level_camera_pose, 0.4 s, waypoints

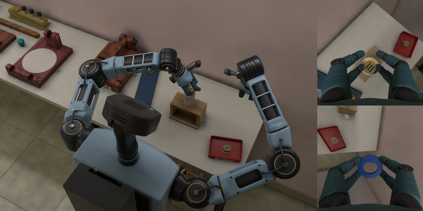R 323 1049 875, 22 89 41, 33 -46 82, 36, tips 18 -26 131, 19 26 131, -19 28 131, -19 -28 131. L 126 1190 992, 48 87 12, 24 0 -97, 25, tips 19 21 131, 19 -20 131, -19 -20 131, -19 20 131. Base. Camera 1399, -1 80 60, 100 1 0
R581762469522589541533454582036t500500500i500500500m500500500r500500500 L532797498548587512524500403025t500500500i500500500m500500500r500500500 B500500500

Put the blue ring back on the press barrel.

R573766473519592535524461589021t499512498i503481494m503479494r503521493 L531797498548587512524500403052t500513500i500486500m500500496r500501496
